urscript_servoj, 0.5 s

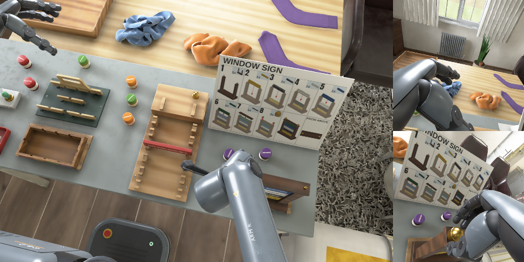R joints 77 127 -94 134 -121 50 -108, 400 -404 1081, 1 -1 -100, 85 -52 1, 34, tips 17 21 124, 26 72 125, 6 72 125, -13 40 67. L joints 47 57 -14 113 -119 75 -95, 577 80 1316, 24 -70 -67, -94 -35 3, 96, tips 17 13 122, 29 -106 123, 6 -107 125, -18 -107 121. Torso joints 778. Base. Camera 197 -344 1858, 35 8 -93, 21 -98 0
servoj([1.3380, 2.2165, -1.6427, 2.3441, -2.1093, 0.8746, -1.8791]) # right
rq_move(165) # right
set_thumb([0.017, 0.021, 0.124]) # right
set_index([0.026, 0.072, 0.125]) # right
set_middle([0.006, 0.072, 0.125]) # right
set_ring([-0.013, 0.040, 0.067]) # right
servoj([0.8193, 0.9941, -0.2385, 1.9710, -2.0714, 1.3103, -1.6662]) # left
rq_move(0) # left
set_thumb([0.017, 0.013, 0.122]) # left
set_index([0.029, -0.106, 0.123]) # left
set_middle([0.006, -0.107, 0.125]) # left
set_ring([-0.018, -0.107, 0.121]) # left
set_torso([0.778])
set_base([0.000, 0.000, 0.0000])

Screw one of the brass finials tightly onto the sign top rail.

servoj([1.3386, 2.1986, -1.6389, 2.3505, -2.1298, 0.9163, -1.8109]) # right
rq_move(204) # right
set_thumb([0.017, 0.029, 0.124]) # right
set_index([0.024, 0.062, 0.125]) # right
set_middle([0.006, 0.062, 0.125]) # right
servoj([0.8192, 0.9948, -0.2379, 1.9722, -2.0712, 1.3107, -1.6654]) # left
set_base([0.000, 0.000, 0.0002])
